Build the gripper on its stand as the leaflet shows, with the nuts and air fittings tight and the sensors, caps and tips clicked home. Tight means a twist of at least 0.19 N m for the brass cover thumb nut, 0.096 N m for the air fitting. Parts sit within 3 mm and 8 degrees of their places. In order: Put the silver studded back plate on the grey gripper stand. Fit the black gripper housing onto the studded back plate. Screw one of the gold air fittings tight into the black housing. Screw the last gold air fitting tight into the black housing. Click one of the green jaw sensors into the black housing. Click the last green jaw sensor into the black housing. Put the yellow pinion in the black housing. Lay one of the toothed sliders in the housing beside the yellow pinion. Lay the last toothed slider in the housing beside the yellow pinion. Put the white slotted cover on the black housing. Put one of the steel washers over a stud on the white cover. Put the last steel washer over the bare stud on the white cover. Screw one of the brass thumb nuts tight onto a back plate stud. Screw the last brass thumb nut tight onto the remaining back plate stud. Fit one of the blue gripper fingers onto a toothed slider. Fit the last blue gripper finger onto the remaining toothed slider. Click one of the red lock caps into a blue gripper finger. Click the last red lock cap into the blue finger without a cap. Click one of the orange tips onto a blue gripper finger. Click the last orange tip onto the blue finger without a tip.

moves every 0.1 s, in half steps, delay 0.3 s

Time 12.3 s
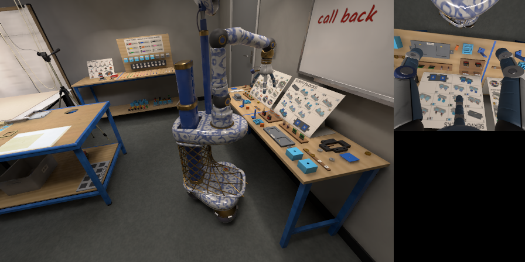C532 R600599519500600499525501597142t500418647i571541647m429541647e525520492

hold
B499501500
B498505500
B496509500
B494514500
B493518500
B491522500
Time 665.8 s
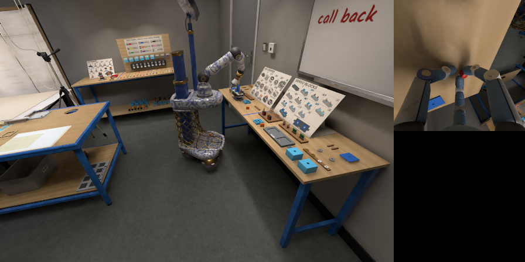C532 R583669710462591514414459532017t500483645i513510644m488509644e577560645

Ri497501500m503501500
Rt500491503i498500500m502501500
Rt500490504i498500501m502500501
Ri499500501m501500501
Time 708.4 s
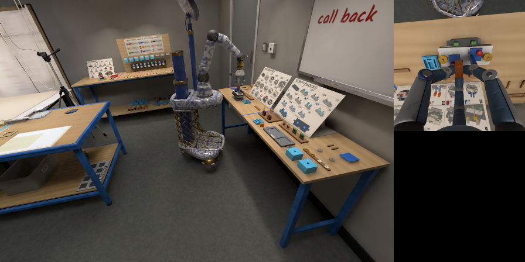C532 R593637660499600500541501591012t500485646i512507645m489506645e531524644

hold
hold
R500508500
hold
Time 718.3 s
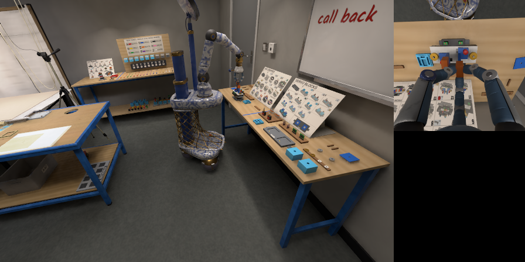C532 R591630668498600501537500593014t500486647i513507647m487508646e527523645

R506504501496508509500
R507506500498508508500
R503508501
R502506499
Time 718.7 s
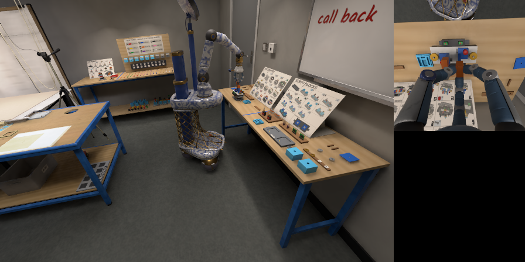C532 R591630668496600501538501592014t500486647i513507647m487508646e528523645

R502504499498500501500
R503504501
R503506501
R500506500
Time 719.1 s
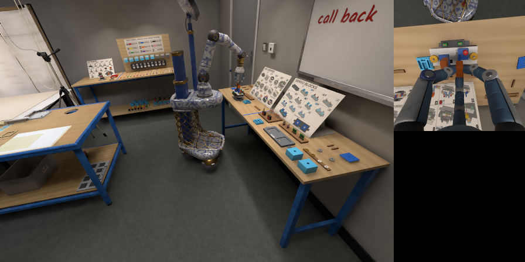C532 R592632668492600500542503591014t500486647i513507647m487508646e532524645

R497506499
Rm509494495
hold
hold
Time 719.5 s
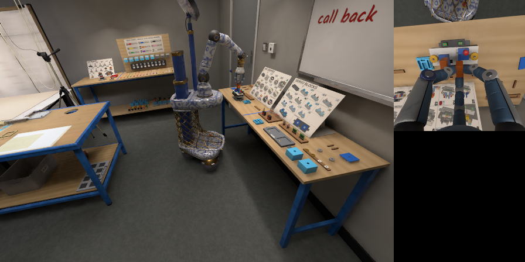C532 R593633668492600500542504591014t500486647i513507647m487508646e533525645

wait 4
R500510500t501516491i483485488m513491492
R498518501t501517491m514491492
R498518501t501517491i482485487
R499514503500498500500t501516491
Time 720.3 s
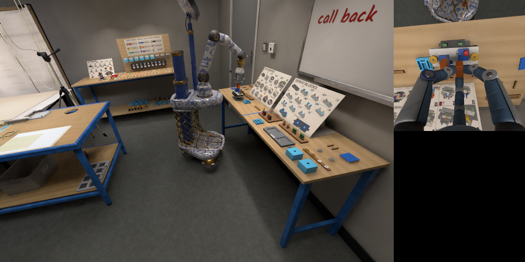C532 R592633668492600500542504591014t500486647i513507647m487508646e533525645

R499514503
R499514503
R498512501
R498512501
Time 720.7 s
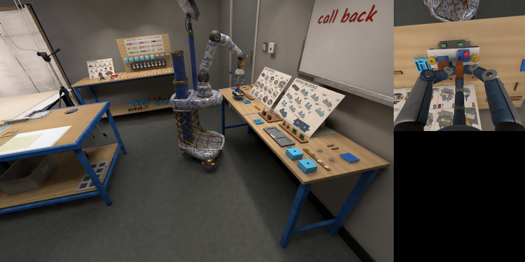C532 R592636668492600499541504591013t500486646i513507646m487508646e535526645

hold
hold
hold
hold
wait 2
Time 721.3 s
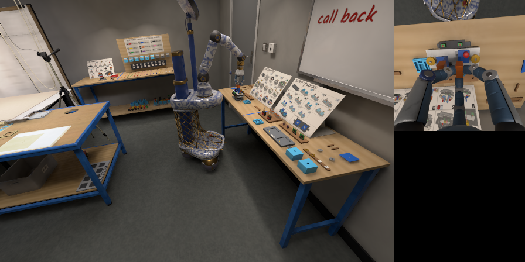C532 R592637669492600499541504591013t500486646i513507646m487507645e536526645

hold
R498506501t501509496i491492495m506496497
R498502501t500499500i499500500m501500500
R498502501i501500500m499500500
Rt500499500i501501500m499501500
Rt500499500m499501500
Ri501500500
Rt500500499i501500499
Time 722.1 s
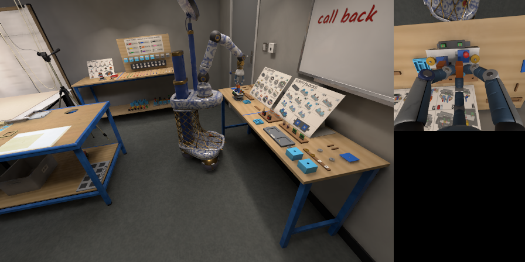C532 R592637669492600499541504591017t500484647i514508647m486508646e536526645

R500498500
R500484500m501499500
R497466499t500498500i502501500m499501500
R489446493501498497500t500491500i507504500m493504500
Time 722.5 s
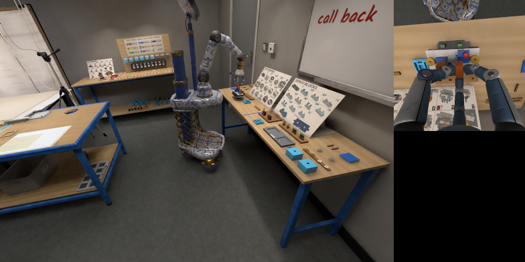C532 R592638669492600499541504591019t500483646i515509646m485509646e536526645

R479432485501496494500t500485501i512507501m487507501
R466428479500492493500t500482501i515509501m484509501
R459434476500490493500i512507500m487507500
R466452479500494493500t500493500i507504500m492505500
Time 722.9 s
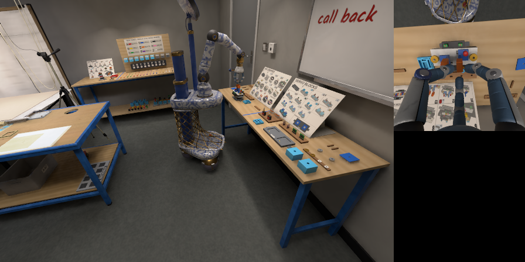C532 R591629668494600500540503592028t500478646i519511646m482510646e530524645

R477470486500496496500
R491486494
R498496497
hold
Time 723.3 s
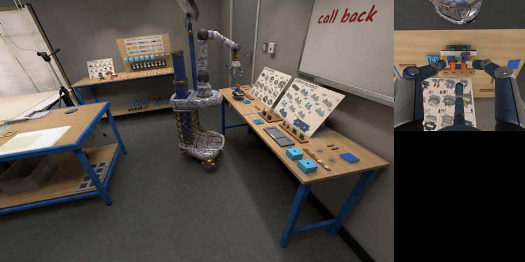C532 R583616663500600500535500594059t500462647i532519647m468518646e511521647

R500500500
hold
hold
hold
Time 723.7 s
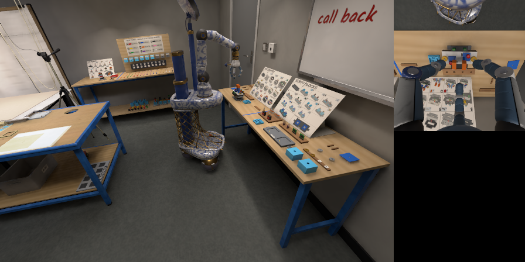C532 R582615663500600500534500594060t500462647i533519647m467519647e508520647

hold
hold
hold
hold
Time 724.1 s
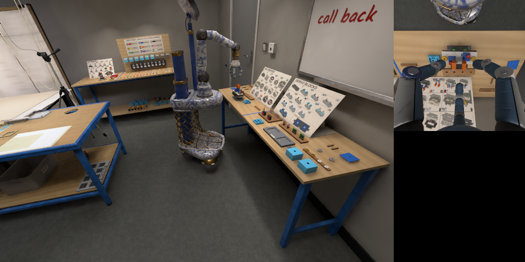C532 R582615663500600500534500594060t500462647i533519647m467519647e508520647

hold
hold
hold
hold
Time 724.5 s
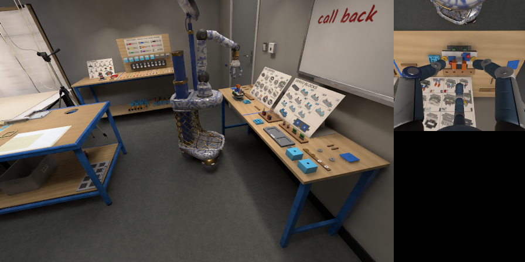C532 R582615663500600500535500594060t500462647i533519647m467519647e508520647

done
